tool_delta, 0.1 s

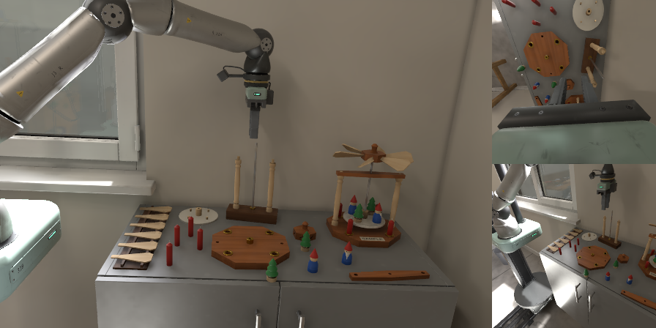R 31 215 1016, 0 100 -1, -4 1 100, 27. Camera 492, 1 29 96, 100 -5 0

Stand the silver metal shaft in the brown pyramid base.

R488552504500500500500
